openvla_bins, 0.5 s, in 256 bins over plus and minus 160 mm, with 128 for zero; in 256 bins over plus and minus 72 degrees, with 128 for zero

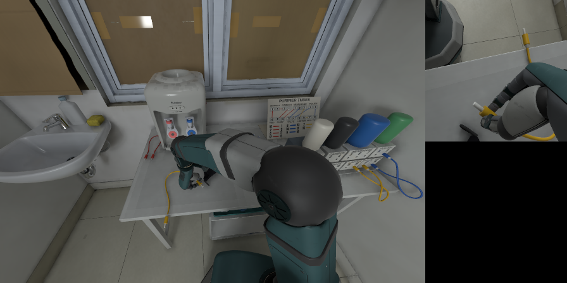R -66 185 639, 46 34 82, -62 79 2, 1, tips 16 35 124, 16 58 126, 7 45 63. Base. Camera 1397, 0 -75 -66

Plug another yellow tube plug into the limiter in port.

161 184 108 130 130 132 0 128 128 128 128 128 128 128 128 128 128 128 128
